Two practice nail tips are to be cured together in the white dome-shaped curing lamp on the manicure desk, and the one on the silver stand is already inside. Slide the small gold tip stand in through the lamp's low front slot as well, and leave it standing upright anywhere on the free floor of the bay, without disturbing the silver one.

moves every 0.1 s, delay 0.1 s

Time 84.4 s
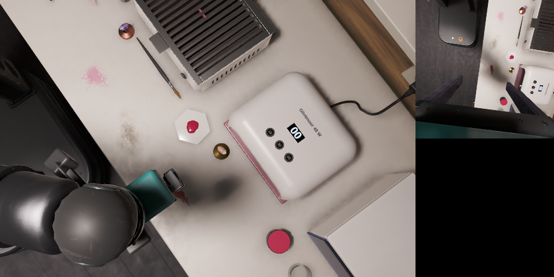C583 R475672242500600500581500558128e452611246

hold
R501502501502500500500
R503506504504501499500
R505512507507503498500
R507516510511504498495
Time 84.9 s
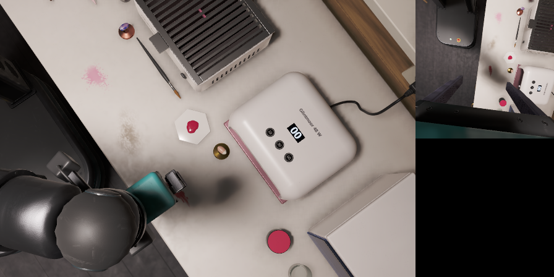C583 R476674243501600506582496557128e452613244

R509519511514506498500
R511522513516507498491
R511522514517508497500
R511521514517509498489
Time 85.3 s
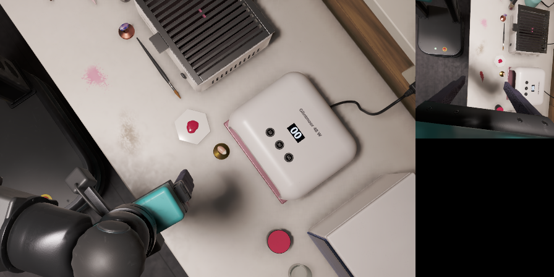C583 R480682248505597525586483548114e453620238

R511520513517510499500
R511520512516510499489
R510519512516511499500
R510517512515511500489
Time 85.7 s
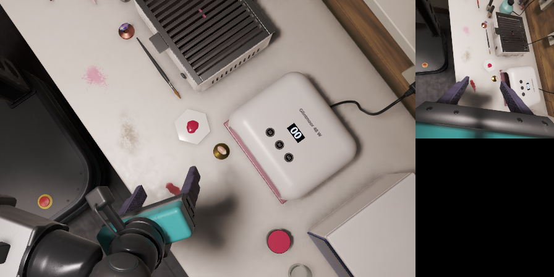C583 R485691254512588546592472529092e453633230

R510517511515511500500
R510517510515511500492
R509516510515512501500
R509516510515512502494
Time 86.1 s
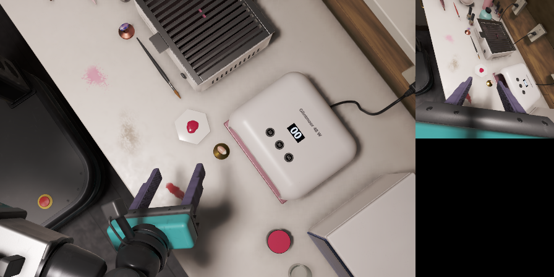C583 R490699259522574564595469503073e450649223

R510516509514512502500
R510515509514512502497
R509515508514513502500
R509515507514513502500
